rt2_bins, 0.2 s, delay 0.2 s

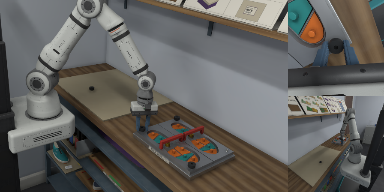R 372 -327 52, 0 1 -100, -90 43 0, 29. Base. Camera -442 -1271 763, 59 69 -41, 78 -62 9

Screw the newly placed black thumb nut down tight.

0 128 128 128 127 129 38 255 128 128 128
